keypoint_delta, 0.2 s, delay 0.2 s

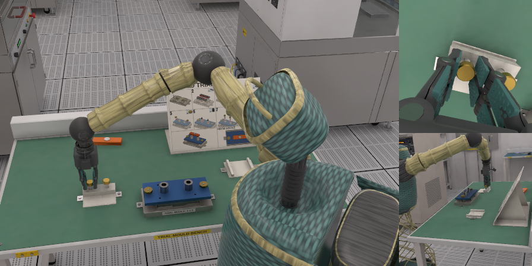R -376 1063 1238, 0 100 -1, 98 0 20, 23. Base. Camera 1122, 2 56 83, 100 -3 0

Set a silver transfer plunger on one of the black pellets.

R500495501523500504478500495 B500500500
